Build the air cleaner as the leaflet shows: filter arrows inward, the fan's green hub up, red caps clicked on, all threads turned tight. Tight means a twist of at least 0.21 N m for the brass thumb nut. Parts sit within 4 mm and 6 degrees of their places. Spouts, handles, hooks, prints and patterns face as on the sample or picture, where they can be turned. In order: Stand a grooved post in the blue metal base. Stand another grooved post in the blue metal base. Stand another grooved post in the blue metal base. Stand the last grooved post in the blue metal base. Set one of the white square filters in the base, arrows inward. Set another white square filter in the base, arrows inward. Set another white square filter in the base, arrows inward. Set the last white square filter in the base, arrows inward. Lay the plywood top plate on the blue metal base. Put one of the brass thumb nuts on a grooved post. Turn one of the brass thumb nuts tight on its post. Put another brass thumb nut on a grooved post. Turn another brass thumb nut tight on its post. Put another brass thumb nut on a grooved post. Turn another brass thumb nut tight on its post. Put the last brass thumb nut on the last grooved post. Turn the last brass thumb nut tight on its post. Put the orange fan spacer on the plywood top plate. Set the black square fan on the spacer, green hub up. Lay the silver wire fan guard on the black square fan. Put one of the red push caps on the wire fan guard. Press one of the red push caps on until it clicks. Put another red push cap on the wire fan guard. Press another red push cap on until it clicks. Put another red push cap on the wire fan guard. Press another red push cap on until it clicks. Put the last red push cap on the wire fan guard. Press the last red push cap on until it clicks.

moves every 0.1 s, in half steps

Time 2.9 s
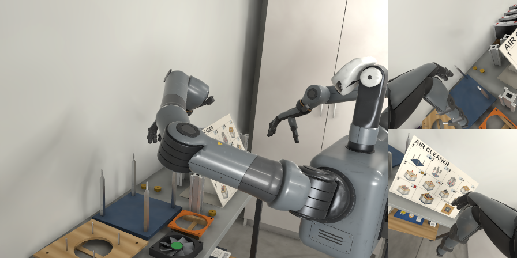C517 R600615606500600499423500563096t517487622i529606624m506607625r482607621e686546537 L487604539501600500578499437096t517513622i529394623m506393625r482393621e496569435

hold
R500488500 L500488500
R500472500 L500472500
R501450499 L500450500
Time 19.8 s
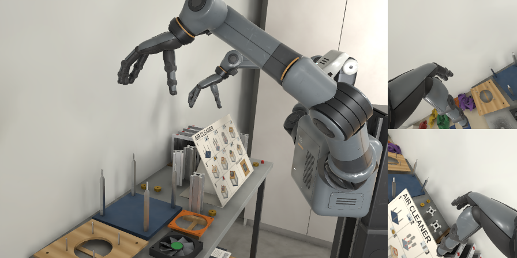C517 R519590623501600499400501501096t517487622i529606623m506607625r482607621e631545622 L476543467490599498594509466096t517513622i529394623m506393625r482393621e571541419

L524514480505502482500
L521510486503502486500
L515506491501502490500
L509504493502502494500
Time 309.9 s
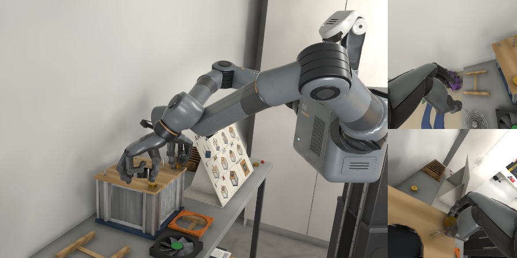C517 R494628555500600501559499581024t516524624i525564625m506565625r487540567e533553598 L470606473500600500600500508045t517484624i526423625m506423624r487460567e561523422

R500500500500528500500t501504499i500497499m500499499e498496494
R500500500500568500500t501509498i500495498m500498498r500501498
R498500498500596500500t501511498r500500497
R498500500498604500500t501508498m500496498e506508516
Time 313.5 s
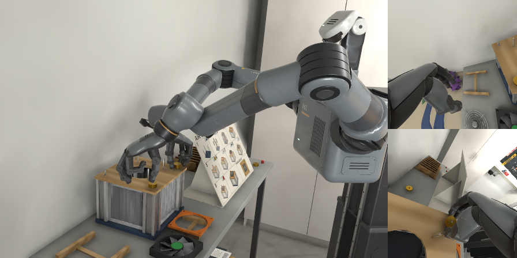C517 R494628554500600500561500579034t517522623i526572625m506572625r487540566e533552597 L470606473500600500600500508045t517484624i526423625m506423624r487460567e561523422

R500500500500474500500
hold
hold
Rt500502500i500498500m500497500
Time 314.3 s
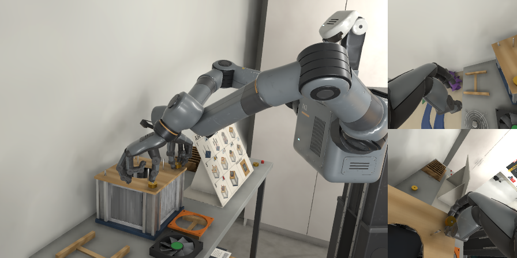C517 R494628555500600500558500581025t517525623i525567625m506567625r487540566e533552597 L470606473500600500600500508045t517484624i526423625m506423624r487460567e561523422

R500500500500510500500t500499500i500495500m500494500
R500500500500544500500t501502500i500499500m500498499
R500500500500582500500t501507498i500498499m500497498r500500498e498506498
R498500500500600500500t502513497i500496498m500496497r500500497
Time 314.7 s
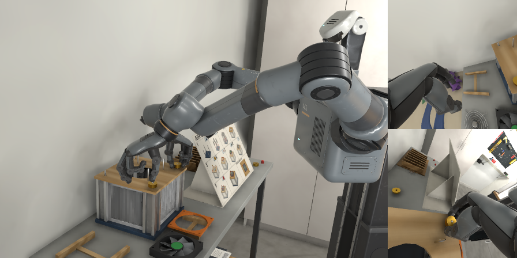C517 R494628554500600500586500551023t516525623i525566625m506565625r487540566e532553597 L470606473500600500600500508045t517484624i526423625m506423624r487460567e561523422

R498500502500606500500e508506520
R500500502500608500500t502512498i499493499m500493498r500500497
R500498502500608500500r500500497e523496544
R500498502498608500500
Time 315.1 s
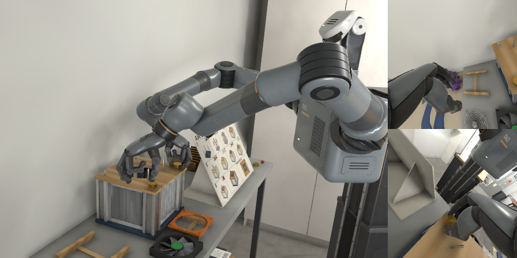C517 R494628554500600501596500473022t517527624i525566625m506565625r487540562e535553604 L470606473500600500600500508045t517484624i526423625m506423624r487460567e561523422

R500500502498608502500i499493498r500500497e545484567
R500500502500608502500
R500500502500608500500e559478567
R500500502498608500500r500501498
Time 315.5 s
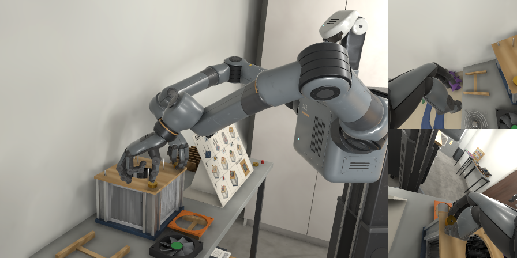C517 R494628554501600501547501412022t517527624i525565625m506564625r487540559e546550617 L470606473500600500600500508045t517484624i526423625m506423624r487460567e561523422

R500500504498608502500e569466557
R500500504500602502500
R500502504500594502500r500501498
R500500502498566502500
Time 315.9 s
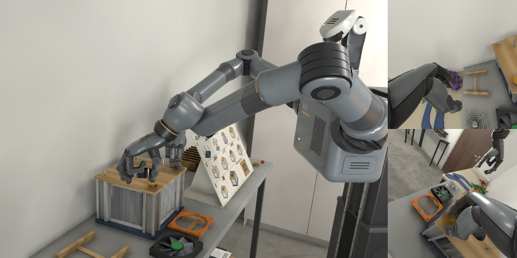C517 R495628554501600501477501403021t517527624i525566625m506565625r487542557e559543627 L470606473500600500600500508045t517484624i526423625m506423624r487460567e561523422

R500500502498530502500
R500500502
hold
Rt501510497r500501500
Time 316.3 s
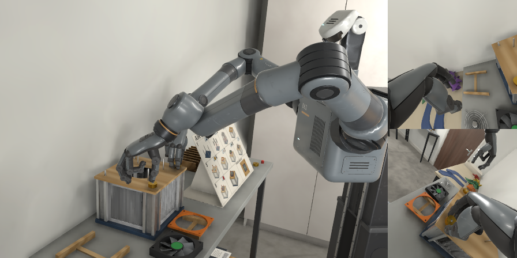C517 R495628554501600500470501405021t517527624i525566625m506565625r486542556e561542629 L470606473500600500600500508045t517484624i526423625m506423624r487460567e561523422

R500500502500498502500t501505499i500497499m500497499
R500498502500496500500t500499500i500501500m500501500r500499500
R500498502500472500500r500499500
R500498502500434500500t500498500i500501500m500501500
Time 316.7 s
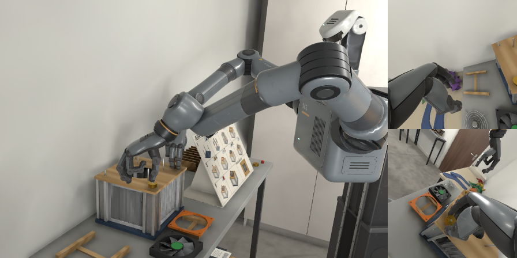C517 R495628555500600501486501401025t517526624i525569625m506566625r487542556e560543628 L470606473500600500600500508045t517484624i526423625m506423624r487460567e561523422

R500496502500408498500t500497500i500501500m500502500 L500500500
R500496500500396498500t500496500i500502500m500503500
R500496500500392500500t500496500i500504499m500507499r500499504
R502498500502392500500i500503499r500499505e435524437
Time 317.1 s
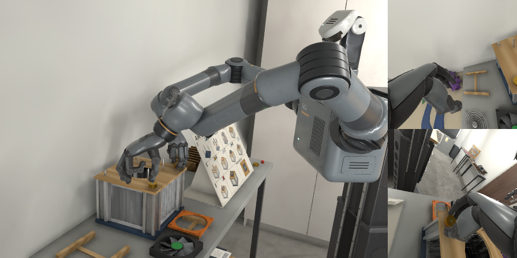C517 R494627555500600500559500419033t517522624i526572625m506571625r487541558e548551620 L470606473500600500600500508045t517484624i526423625m506423624r487460567e561523422

R502500498502392500500m500503499r500499505
R500500498502392500500i500499500r500499506e447516431
R498500500502394500500i500499500m500499500r500499505e455502431
R498500500502394500500m500499500r500500504
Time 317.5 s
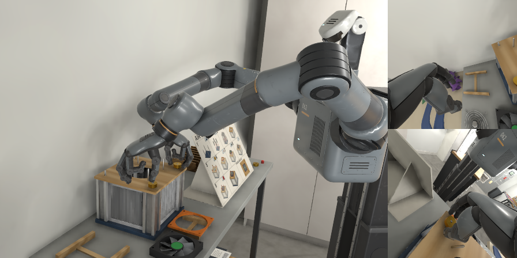C517 R494627555500600499597499477035t517521624i526572625m506573625r487540564e537554606 L470606473500600500600500508045t517484624i526423625m506423624r487460567e561523422

R500500500504392500500r500500502e475500450
R500502500504392502500
R500504500502392502500r500500501e490492476
R500504500502392502500
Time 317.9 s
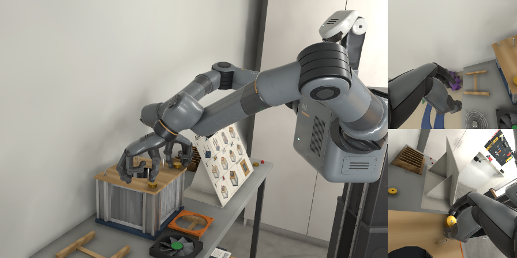C517 R494628555501600500584499555034t517521624i526572625m506573625r487540566e533554597 L470606473500600500600500508045t517484624i526423625m506423624r487460567e561523422

R500502500502416502500
R500500500502460502500
hold
R498500502500500500500
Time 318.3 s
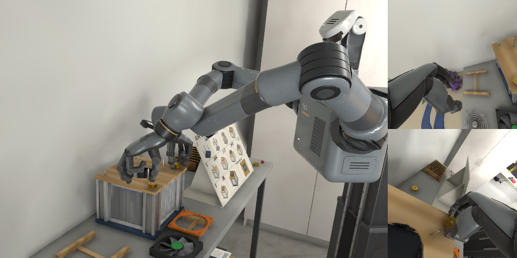C517 R494628554500600501557499582034t517521624i526572625m506572625r487540567e533553597 L470606473500600500600500508045t517484624i526423625m506423624r487460567e561523422

R500502500
hold
hold
Rt500503500i500498500m500497500
Rt500505500i500496500m500495500
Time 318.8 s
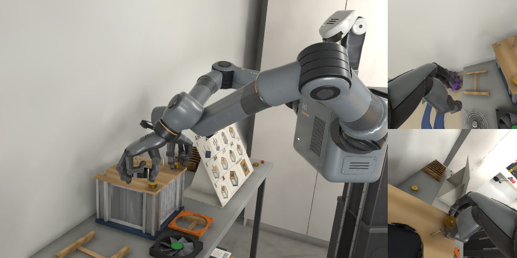C517 R494628554501600501558499582034t517522624i526572625m506572625r487540567e533553597 L470606473500600500600500508045t517484624i526423625m506423624r487460567e561523422

R500500500500502500500i500496500m500495500
Rt500505500i500496500m500495500
R500500500500502500500t500504500i500496500m500495500
R500500502500510502500t500499500i500496500m500495500
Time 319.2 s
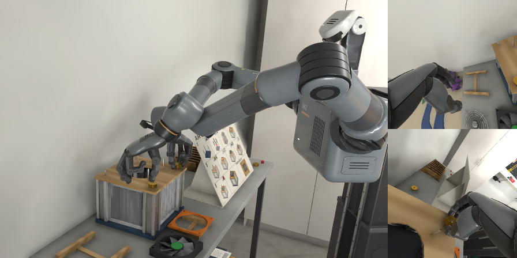C517 R494628554501600501558499581025t517526624i525568625m506567625r487540567e533553597 L470606473500600500600500508045t517484624i526423625m506423624r487460567e561523422

R500500502500544502500t500501500i500499500m500499500e500498498
R500500502500582500500t500506498i500499499m500498498r500500499
R498500500498600500500t501512497i500498499m500497498r500500497
R500500502498606500500t502514497i500496499m500496498e510506524
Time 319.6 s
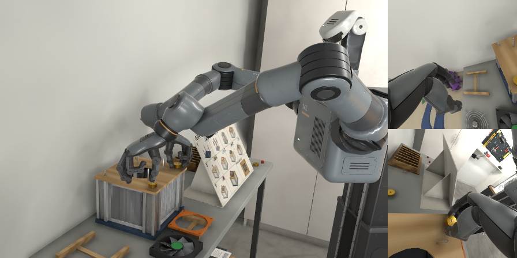C517 R494628554500600500591500542023t516527623i525566624m506566624r487540566e533554598 L470606473500600500600500508045t517484624i526423625m506423624r487460567e561523422

R500498502500608500500m500495498r500500497
R502498502500608500500i500494499r500500497e521494542
R502500502498608500500t502510497m500494498r500500497
R502500502498608500500r500500497e545482565
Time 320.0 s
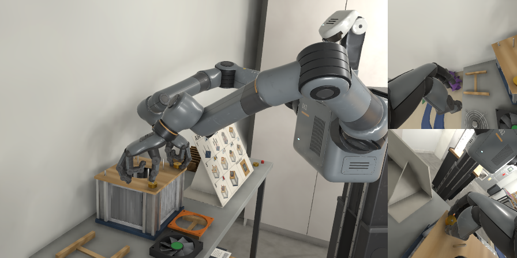C517 R494628555500600501593500463022t516528623i525566625m506566624r487540562e537553607 L470606473500600500600500508045t517484624i526423625m506423624r487460567e561523422

R502498502498608502500
R502498502498608502500r500500497
R502498502498608500500e565472563
R502498502498606500500
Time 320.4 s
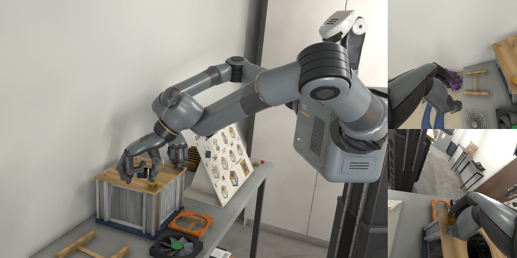C517 R494628555501600501537501407022t516528623i525567625m506566624r487540559e550548621 L470606473500600500600500508045t517484624i526423625m506423624r487460567e561523422

R500500502500602502500t503511498r500501498
R500500502500596502500e559462533
R502498500498566502500
R502498500498528502500r500502499
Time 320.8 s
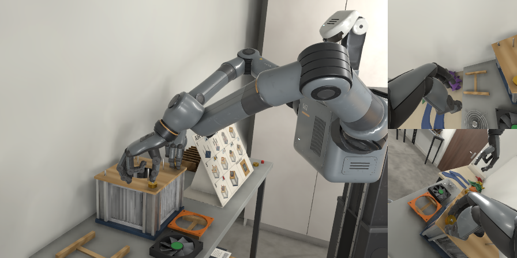C517 R495628554501600501473501404022t517528624i525567625m506566624r487541557e561542628 L470606473500600500600500508045t517484624i526423625m506423624r487460567e561523422

hold
hold
R500498500500496502500t501509498m500495499
R500498500500488500500t500504499i500497499m500498499
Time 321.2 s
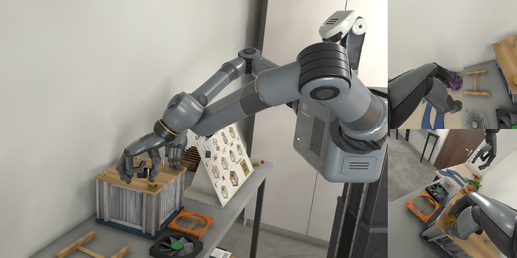C517 R495628554500600500471500404022t518528624i525567625m506565624r486543556e561542628 L470606473500600500600500508045t517484624i526423625m506423624r487460567e561523422

R500496502502458500500t500499500i500501500m500501500
R500496500502422500500i500501500
R500496500500402498500t500498500i500501500m500502500
R500496500500394498500t500497500i500501500m500502500
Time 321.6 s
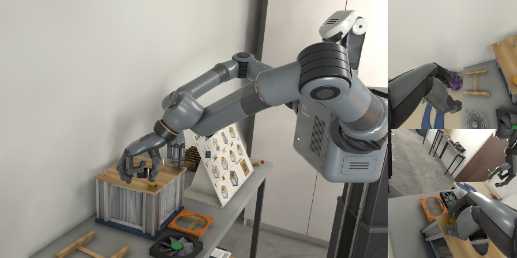C517 R494628555500600501521501402025t518527624i526570625m506567625r486543556e553547624 L470606473500600500600500508045t517484624i526423625m506423624r487460567e561523422

R502496500500392500500t500496500i500503500m500504500
R502498500500392500500t500495500m500504500r500498504e435526435
R500500500502392500500r500499505
R498500500502392500500t499498500r500500506e449510429
